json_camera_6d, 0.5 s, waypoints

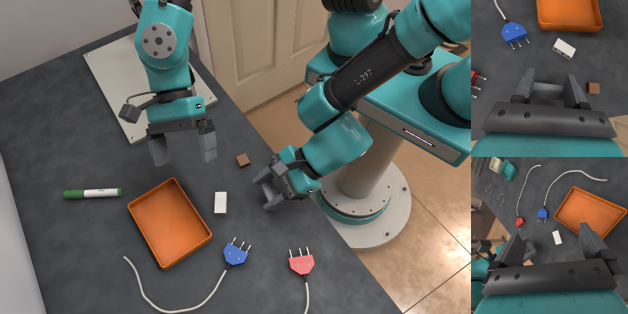R -93 -1 642, 16 97 18, -90 7 44, 94. L 66 73 726, -69 55 47, -35 -82 45, 50. Camera 720, -7 -51 -86
{"right": {"position": [-0.093, -0.001, 0.642], "rotation": [-0.414, 0.232, -0.880, -0.896, 0.067, 0.439], "gripper": 0.094}, "left": {"position": [0.066, 0.073, 0.726], "rotation": [-0.634, -0.143, -0.760, -0.354, -0.820, 0.449], "gripper": 0.050}}

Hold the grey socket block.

{"right": {"position": [-0.093, -0.001, 0.642], "rotation": [-0.414, 0.232, -0.880, -0.896, 0.067, 0.439], "gripper": 0.094}, "left": {"position": [0.068, 0.101, 0.643], "rotation": [-0.612, 0.335, -0.717, -0.486, -0.874, 0.006], "gripper": 0.040}}
